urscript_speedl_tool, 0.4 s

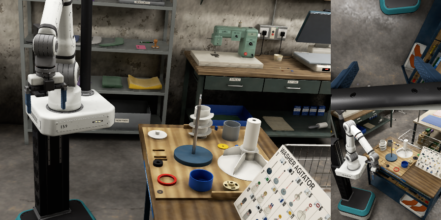R -372 571 1356, 0 100 0, 85 0 52, 110. Base. Camera 917, 3 37 93, 100 -9 0

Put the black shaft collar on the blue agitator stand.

speedl(in_tool([0.001, 0.000, 0.000, 0.00, 0.00, 0.00]), a=5)
rq_move(0)
set_base([0.064, -0.010, 0.654])
